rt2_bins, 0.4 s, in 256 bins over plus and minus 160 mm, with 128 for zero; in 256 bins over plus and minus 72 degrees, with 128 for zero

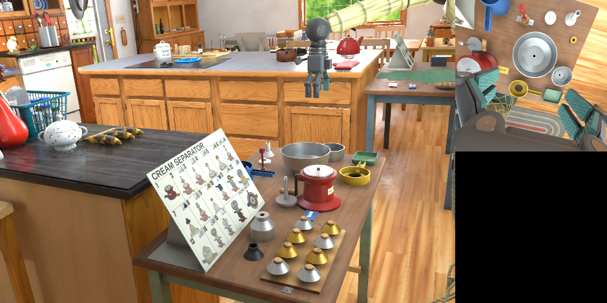R 669 -301 319, 0 0 -100, 0 -100 0, 112. Base. Camera 204 1206 668, 47 -82 -34, -88 -48 -7

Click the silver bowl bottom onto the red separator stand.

0 129 140 125 128 128 132 91 128 128 128
